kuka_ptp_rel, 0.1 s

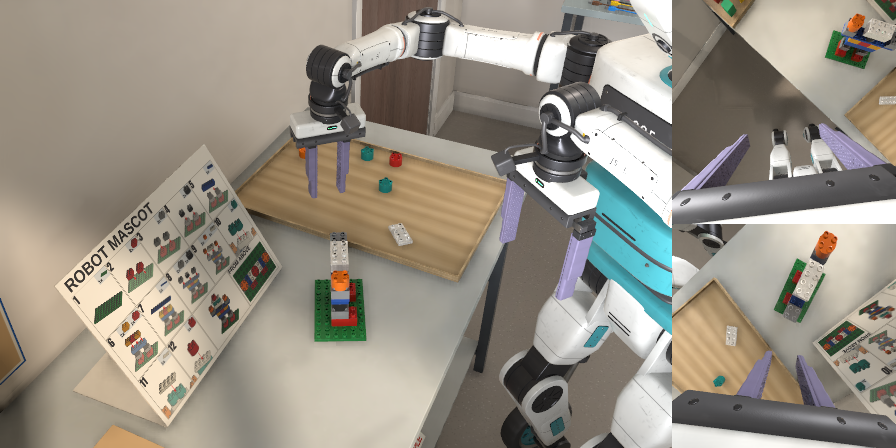R joints 90 52 -81 82 -94 101 -55, 524 -356 188, 0 -5 -100, 99 -11 1, 44. L joints 109 25 -85 108 111 -97 85, 368 60 277, 0 0 -100, 0 -100 0, 128. Torso joints 352. Base. Camera 977 673 1001, -32 -71 -63, -91 42 0

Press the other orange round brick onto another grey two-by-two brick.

R: PTP_REL {A1 -0.23, A2 2.81, A3 0.06, A4 0.42, A5 -0.43, A6 -0.18, A7 -4.73}
